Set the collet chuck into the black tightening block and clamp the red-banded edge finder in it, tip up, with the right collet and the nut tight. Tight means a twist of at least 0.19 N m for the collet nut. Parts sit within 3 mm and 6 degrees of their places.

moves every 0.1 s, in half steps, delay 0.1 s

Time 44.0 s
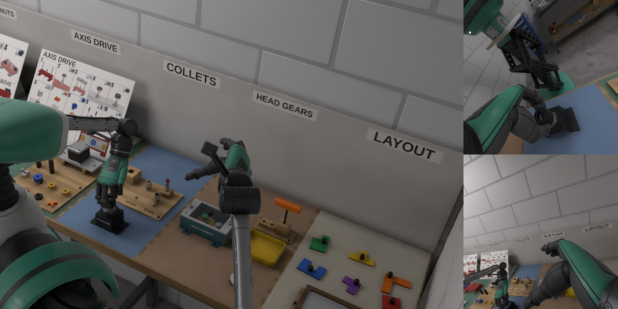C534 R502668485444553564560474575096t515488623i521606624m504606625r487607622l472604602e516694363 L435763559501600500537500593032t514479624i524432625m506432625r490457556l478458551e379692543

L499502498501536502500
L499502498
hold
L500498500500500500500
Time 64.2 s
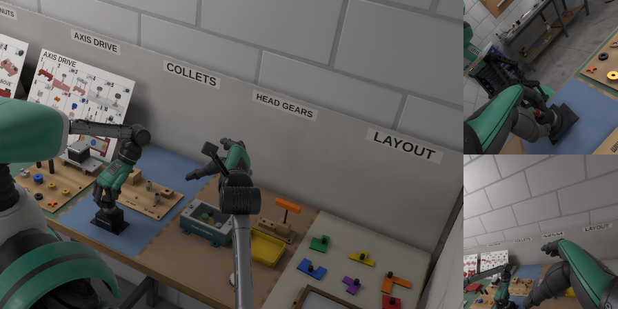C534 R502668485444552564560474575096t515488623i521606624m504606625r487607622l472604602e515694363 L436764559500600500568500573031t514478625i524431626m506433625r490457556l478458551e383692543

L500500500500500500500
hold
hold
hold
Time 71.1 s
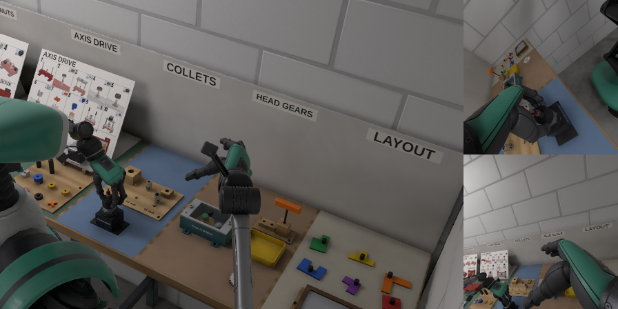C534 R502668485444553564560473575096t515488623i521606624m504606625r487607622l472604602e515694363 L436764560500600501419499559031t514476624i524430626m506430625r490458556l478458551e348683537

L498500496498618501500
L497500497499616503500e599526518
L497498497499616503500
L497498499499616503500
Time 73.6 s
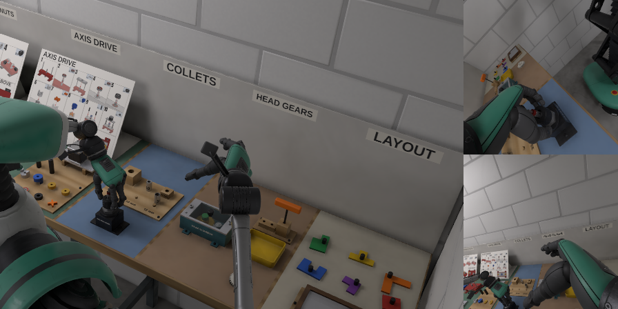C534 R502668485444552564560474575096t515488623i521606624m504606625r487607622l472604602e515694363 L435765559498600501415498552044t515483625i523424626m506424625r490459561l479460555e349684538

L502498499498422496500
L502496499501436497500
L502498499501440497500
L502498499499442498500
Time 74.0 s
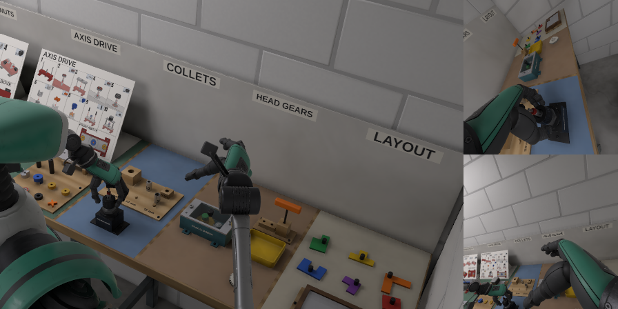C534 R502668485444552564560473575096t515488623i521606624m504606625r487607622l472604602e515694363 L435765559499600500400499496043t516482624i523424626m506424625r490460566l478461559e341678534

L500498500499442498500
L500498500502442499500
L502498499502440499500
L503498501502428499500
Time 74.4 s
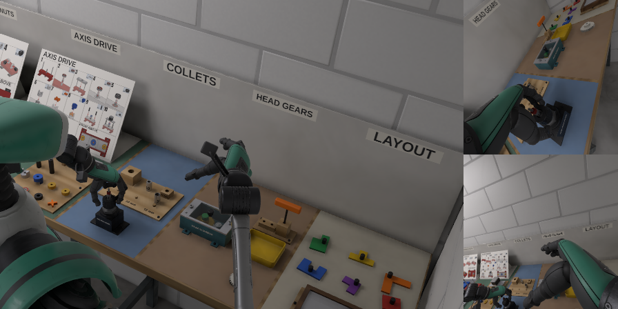C534 R502668485444553564560473575096t515488623i521606624m504606625r487607622l472604602e516694363 L435765559499600500410499457043t516482624i523424626m506424625r490460566l478461559e340676533

L503498503501414497500
L502498504501400497500
L501500502502390499500
L500500500500386500500e575556526
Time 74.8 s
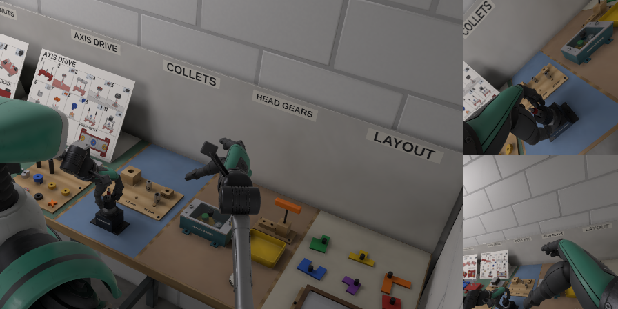C534 R502668485444553564560473575096t515488623i521606624m504606625r487607622l472604602e515694363 L435764559500600500449500414043t516482624i523424626m506424625r490460566l478461559e344681535

L502500499500384500500
L502498499501408502500
L499502498501452502500
hold
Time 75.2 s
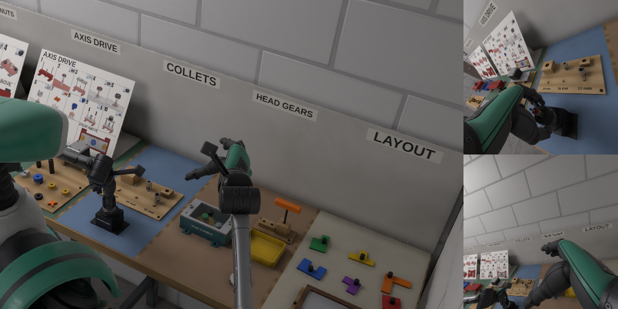C534 R502668485444553564560474575096t515488623i521606624m504606625r487607622l472604602e515694363 L436764559501600500523500403043t516482624i523424626m506424625r490460566l478461559e359692540

hold
hold
hold
Lt499498500i500505499m500503500
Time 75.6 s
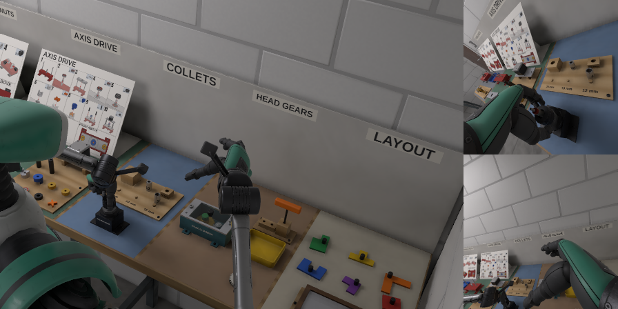C534 R502668485444553564560473575096t515488623i521606624m504606625r487607622l472604602e515694363 L435764559500600501529501404043t516482624i523424626m506424625r490460566l478461559e360693540

Lt499496500i500507499m500505500
Lm500505500
Lt500496500i501500500m500505500
Lt500496500i500499500m500505500
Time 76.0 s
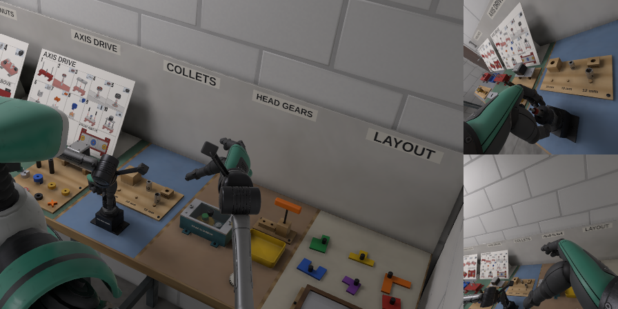C534 R502668485444553564560474575096t515488623i521606624m504606625r487607622l472604602e515694363 L435764559500600501528501404035t515479624i524429625m506430625r490460566l478461559e360693540

Lt500501500m500505500
Lt500498500i499502500m500501499
Lt501493499i499504499m500503498r500500498l501499499
Lt501489498i499506499m500505498r500500497l501500497
hold
L499498498500508500500t501492499r500500497l501500497
L500498500498546501500r500500497l501500497
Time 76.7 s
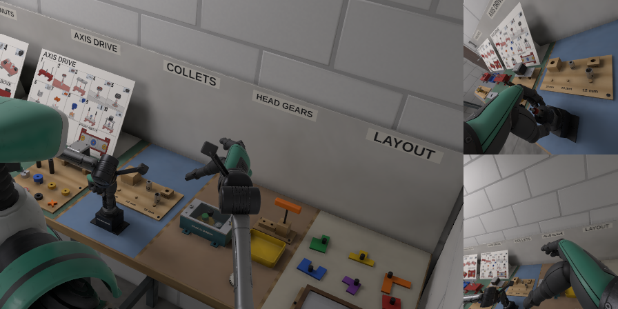C534 R502668485444553564560474575096t515488623i521606624m504606625r487607622l472604602e515694363 L435764559500600500528500404032t515477624i523429625m506431625r490460564l479461557e360693540

L500500500498588501500i500505499
L499498498500610500500t499492498r500500497l500500498
L499498498500614500500t499490498i500505499r500500497l500500498
L501500497500610500500t499489498i499506499m500506498
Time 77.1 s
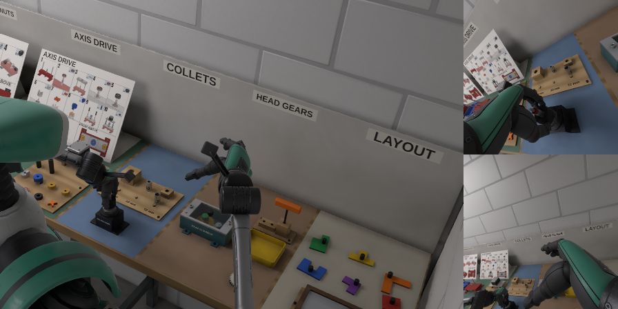C534 R502668485444552564560473575096t515488623i521606624m504606625r487607622l472604602e515694363 L435764559499600500478500403032t516477624i524429625m506431625r491460560l480461554e349685537

L498500496498604501500i499507499m500507498r499499498l500499498
L498500496498590501500
L498500496499572498500
L498500496499560498500r500499499l500499499
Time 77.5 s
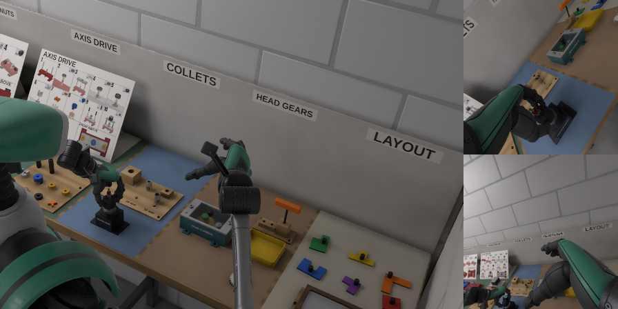C534 R502668485444553564560474575096t515488623i521606624m504606625r487607622l472604602e515694363 L436764559499600500418499443032t515476624i524429625m505431625r490460558l479460552e340677534

L498500496498558501500
L499500498498558501500
L499500498498560501500r500499499l500499499
L498500496498560501500
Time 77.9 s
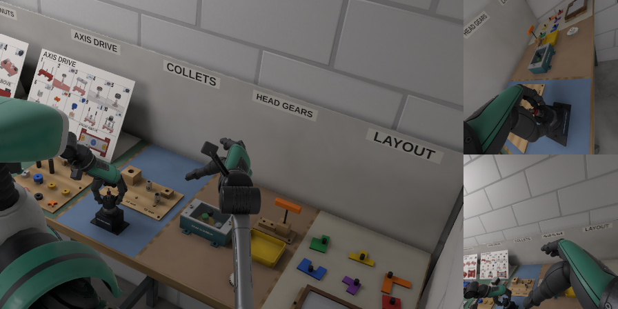C534 R502668485444553564560474575096t515488623i521606624m504606625r487607622l472604602e515694363 L436764560499600501402500482032t515476624i524429625m505431626r490459557l478459551e340677534

L498500496498560501500
L498500496496576502500t500490497r499498499
L498500496497598503500e554536524
L498500496496614502500
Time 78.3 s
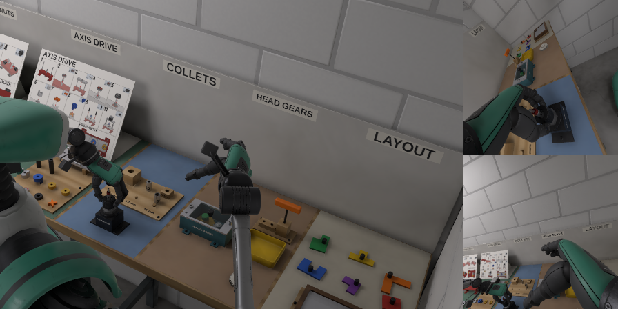C534 R502668485444553564560473575096t515488623i521606624m504606625r487607622l472604602e515694363 L436764560500600501404499528032t515476624i524429625m505431626r490458556l478458551e345681536

L498500496498618501500
L497500497499618503500t501491498i499506499m501506498
L497500497499616503500t502492499i500504499m501505499
L497498497499616503500e598520514
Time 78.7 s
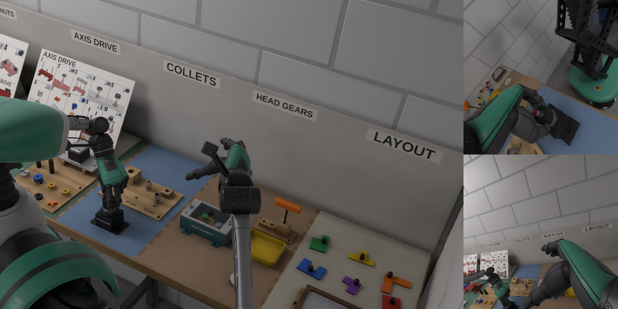C534 R502668485444553564560474575096t515488623i521606624m504606625r487607622l472604602e516694363 L436765559501600500455500589032t513477624i524430625m505431625r489457555l478458550e361690541

L497498497501616502500
L497498499501616502500t502490498
L497500499500616504500
L497498499500584504500
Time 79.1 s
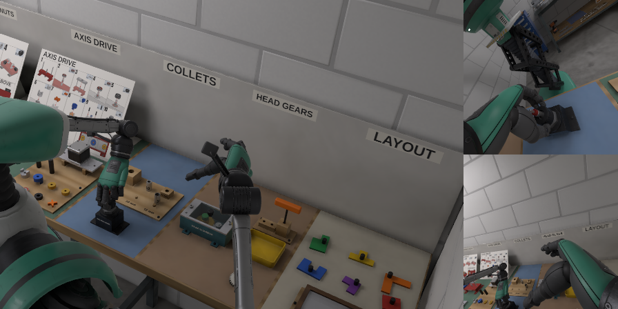C534 R503668485444553564560474575096t515488623i521606624m504606625r487607622l472604602e516694363 L436764559501600500536500593032t514478624i524431625m506432626r489457555l478458550e379693543

L497498499501538502500
Lt501489498
Lt502487497i499504499m500505498
L498500501500500500500t502486497
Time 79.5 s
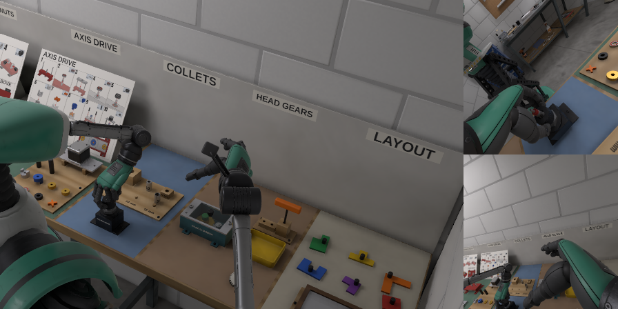C534 R503668485444552564560474575096t515488623i521606624m504606625r487607622l472604602e515694363 L436764559500600500568500573032t514478624i524431625m506432626r489457555l478458550e384693543

hold
hold
L497498499m500506498
hold
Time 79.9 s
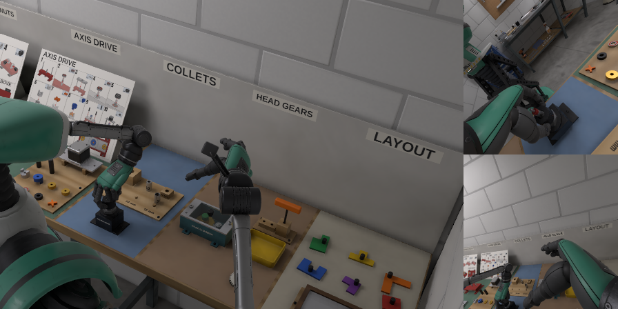C534 R502668485444552564560474575096t515488623i521606624m504606625r487607622l472604602e515694363 L436764559499600500569500573032t515478624i524431625m506432625r489457555l478458550e384693543

L497498499500496500500t501493499i500502500m500503499
L497498499500492500500t500499500i501500500m501500500
L497498499499466498500t500501500i500499500m500499500
L497500499501424497500t500501500i500498500m500498500
L497500499501394497500t501501500i499497500m500497500
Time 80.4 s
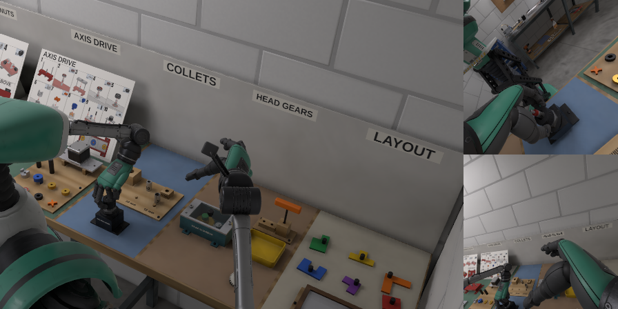C534 R502668485444552564560474575096t515488623i521606624m504606625r487607622l472604602e515694363 L436764559499600500556500583035t514480624i524430625m506431626r489457555l478458550e383694543

L498500501499382498500t501502500i500497500m500497500
L500498500499380498500t501503500i500497500m500497500e415484495
L500498500499380498500
L500496500500382496500t500501500i500498500m500496500r500501502l500501501
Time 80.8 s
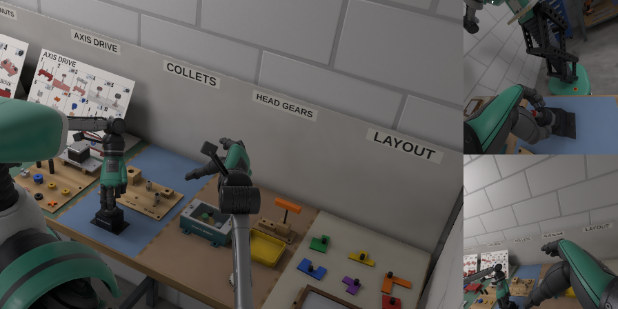C534 R502668485444553564560474575096t515488623i521606624m504606625r487607622l472604602e516694363 L435765559499600501479499598041t515483624i524426625m506427626r489457555l478458550e370693542

L502496499500382496500t500499500m500497500r500502506l501502505
L502496499500382496500r500501505l500501504
L503496501501382497500i500499500r501503505l500501503
L501496502501394497500r501502504l501501505
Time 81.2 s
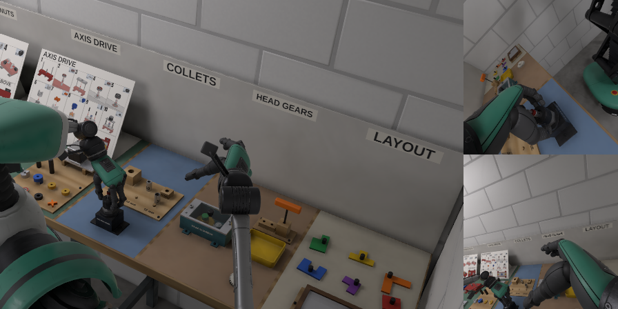C534 R502668485444552564560473575096t515488623i521606624m504606625r487607622l472604602e516694363 L435765559498600501414498552043t515483624i524425625m506424626r490458560l478460554e351686538

L502496499500414496500r500501505l501501504
L502496499500432496500l501500504
L502498499498440496500
L502498499499440498500l500500501
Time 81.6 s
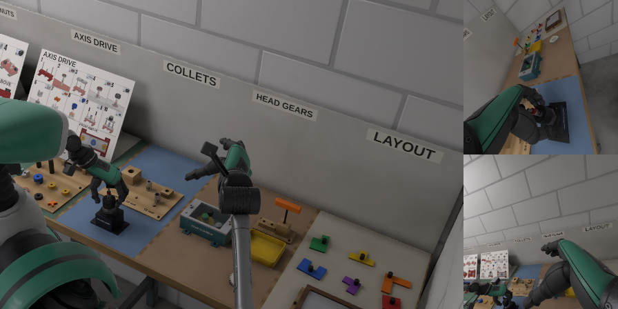C534 R502668485444552564560473575096t515488623i521606624m504606625r487607622l472604602e516694363 L435765559499600500400499496043t515482624i524424625m506424626r490460566l479461559e342678534

L502498499501440497500
L500498500501442497500
L500498500502442499500
L500498500500434500500
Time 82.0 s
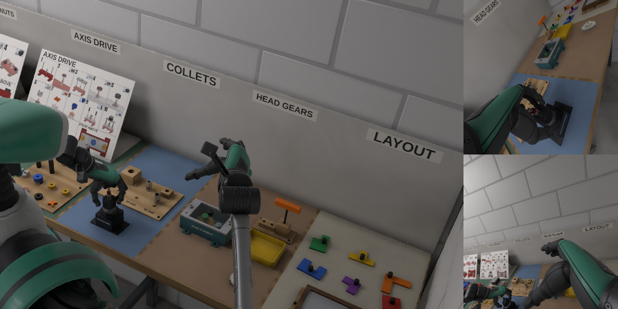C534 R502668485444553564560473575096t515488623i521606624m504606625r487607622l472604602e516694363 L435765559499600500410499456043t515482624i524424625m506424626r490460566l478461560e340677533

L503498501502418499500
L503500503502406499500
L502498504502394499500e549546522
L501500502501388497500
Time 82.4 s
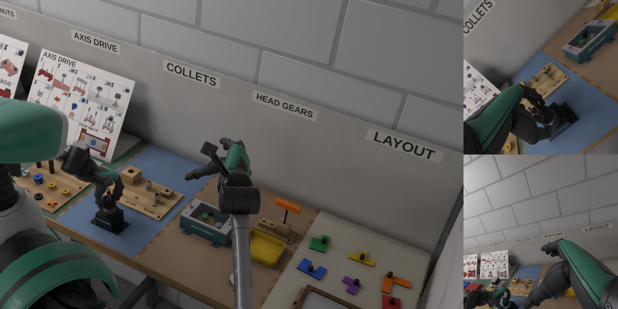C534 R502668485444553564560473575096t515488623i521606624m504606625r487607622l472604602e516694363 L435765559500600500451499413043t515482624i524424625m506424626r490460566l478461560e343681535

L503498501502384499500
L500500500500394500500
L499500498499434503500
hold
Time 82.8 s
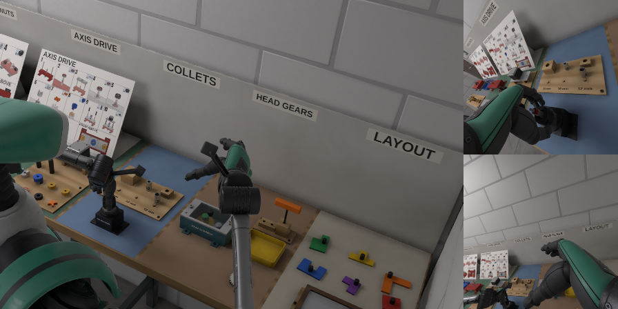C534 R502668485444553564560474575096t515488623i521606624m504606625r487607622l472604602e515694363 L436764559501600500524500403043t515482624i524424625m506424626r490460566l478461560e357692539

hold
L499500498500500500500
hold
Lt500497500i500503500m500504500
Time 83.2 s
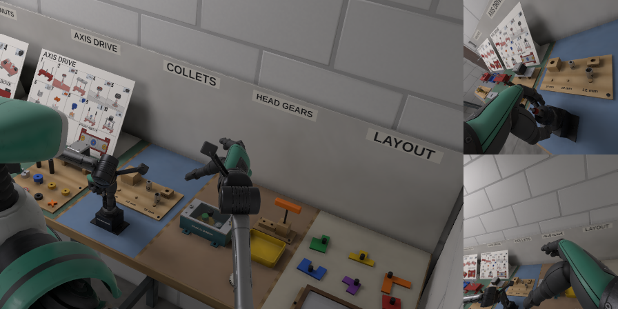C534 R502668485444553564560473575096t515488623i521606624m504606625r487607622l472604602e516694363 L435765559500600500528500404043t515482624i524424625m506424626r490460566l478461560e360694539

Lt500495500i500504500m500506500
Lt500495500i500504500
Lt500496500i500504500m500506500
Lt500496500i500504500m500501499
Lt500498500i499501500m500502499
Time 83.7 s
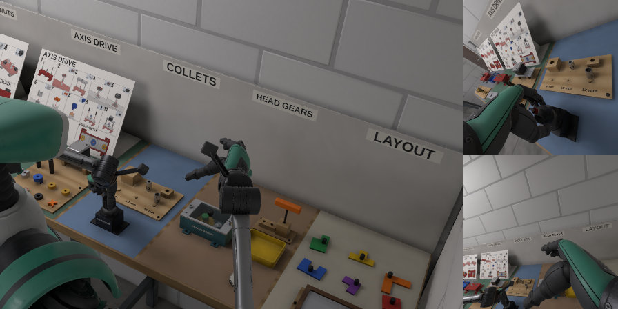C534 R502668485444553564560474575096t515488623i521606624m504606625r487607622l472604602e515694363 L436765559500600500528500404034t515478624i524428625m506430626r490460566l478461560e360694539

Lt500493498i499503499m500504498r500500498l501500498
Lt501489497i499504499m500506498r500500497
L500498500500510500500t500492498m500505499l501500497
L500498500500550500500t500492499m500505499r500500497l501500497
L500498500500592500500i500505499r500500497
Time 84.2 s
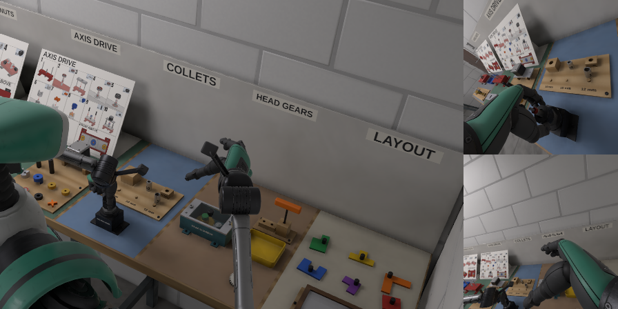C534 R502668485444553564560474575096t515488623i521606624m504606625r487607622l472604602e516694363 L436765559500600500522500403032t515477624i524429625m506430625r490460563l479461557e359694539

L498498501500612500500l500500498
L499500498500614500500t500490498m500506498r500500497l500500498
L499500498498610501500t500488497i499505499l500500498
L499500498498602501500i499506499m500507498r500499497l500499498
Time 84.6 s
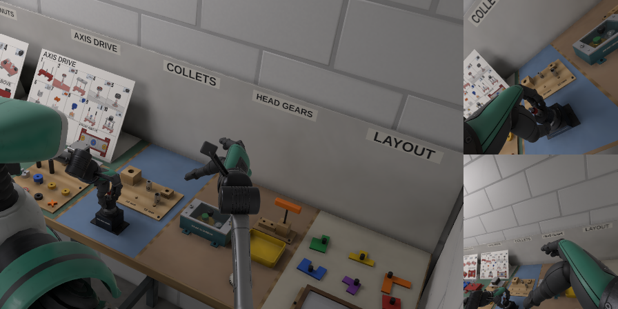C534 R502668485444553564560473575096t515488623i521606624m504606625r487607622l472604602e515694363 L435765559499600500448500415032t515476624i524429625m506430625r490460560l479461554e345683536

L499500498500588500500i499507499l500499498
L499498498499572498500r500499498
L498498496497562499500r500499498l500499499
L498500496498558501500
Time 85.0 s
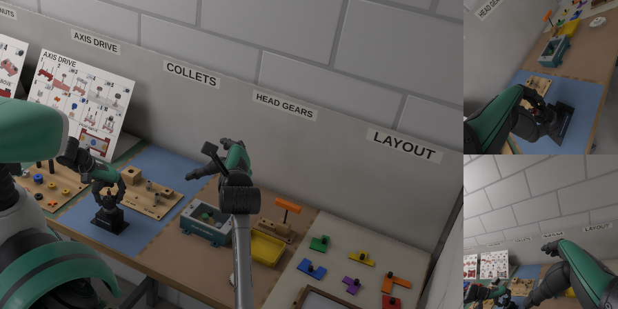C534 R502668485444553564560474575096t515488623i521606624m504606625r487607622l472604602e515694363 L435765559499600500409499458031t515476624i524429625m506430625r490459557l478460552e340677533

L499500498500558500500
L499500498498560501500r500498499l500499499
L499500498498560501500
L498500496498562501500
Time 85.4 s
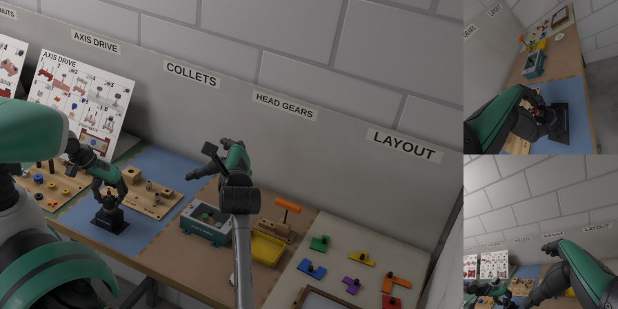C534 R502668485444553564560474575096t515488623i521606624m504606625r487607622l472604602e516694363 L436765560499600501400499499031t515476624i524429625m506430625r490458556l478458551e341678534

L498500496498578501500
L498500496498600501500e557536525
L498500496498614501500
L498498496499618503500
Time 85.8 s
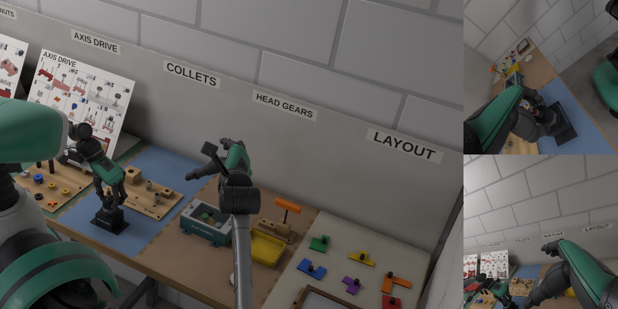C534 R502668485444553564560473575096t515488623i521606624m504606625r487607622l472604602e516694363 L436765560500600501417500556031t514476624i524429625m505430625r490457556l478458551e348684537

L498500496499616503500
L497500497499616503500
L497498497499618503500t503488498i499505499
L497498497502618504500
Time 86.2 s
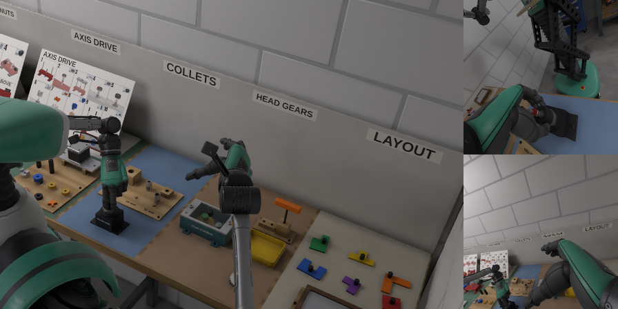C534 R502668485444553564560474575096t515488623i521606624m504606625r487607622l472604602e516694363 L436765559501600500486500599031t513477624i524431625m505431625r490457556l478458551e366692542

L497500497502616504500e576502504
L497500499502614504500
L497498499501580502500i499503499m501504499
L497498499501536502500
